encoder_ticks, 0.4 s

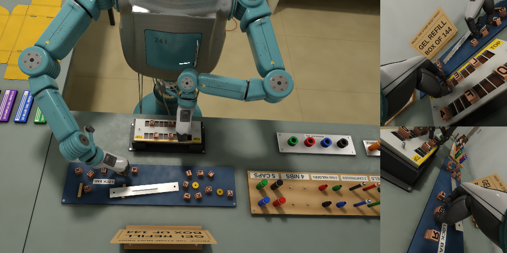R joints 72 39 -82 73 104 -52 -57, 539 -173 26, 0 0 -100, 22 98 0, 7, tips 15 31 124, 16 62 125, 6 43 74. L joints 81 23 -99 123 32 -94 102, 417 42 85, 1 1 -100, -100 -1 -1, 9, tips 15 -31 125, 15 -63 126, 6 -45 63. Torso joints 308. Base. Camera 860 -15 1017, -46 9 -89, 0 100 10
2863,2494,1119,2882,3236,1455,1402,7,15,31,124,16,62,125,6,43,74,2966,2307,920,3443,2414,976,3213,9,15,-31,125,15,-63,126,6,-45,63,308,0,0,2048

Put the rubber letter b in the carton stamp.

2868,2496,1119,2889,3234,1453,1410,0,16,38,123,16,55,124,6,43,71,3007,2316,956,3422,2472,969,3197,14,16,-26,125,15,-68,126,6,-43,71,308,0,0,2048
